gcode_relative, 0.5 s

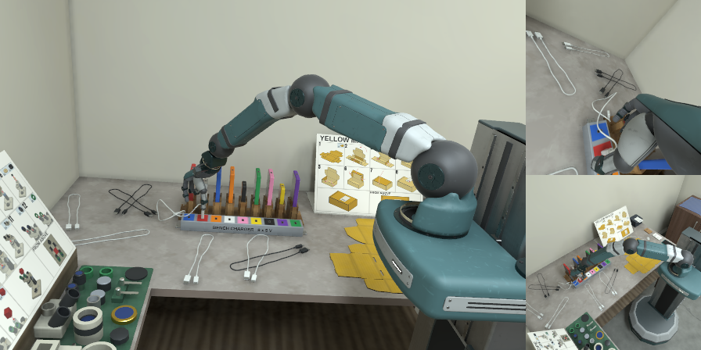R 552 -528 99, -6 7 -100, 66 -74 -9, 47, tips 15 5 123, 15 89 124, 7 43 74. Base. Camera 466 742 707, -9 -93 -37, -99 6 10

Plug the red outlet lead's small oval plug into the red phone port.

G91 G1 X0.6 Y5.4 Z-42.5 A0.2 B0.2 C0.3 S46.4
